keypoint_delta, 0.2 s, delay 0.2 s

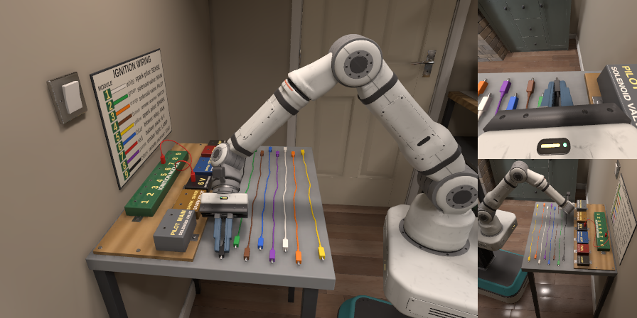R -55 485 517, -6 56 -82, -100 -1 6, 11. Base. Camera 1350, -2 46 89, 100 4 0

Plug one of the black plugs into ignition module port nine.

R498457503491512509512511506 B500500500
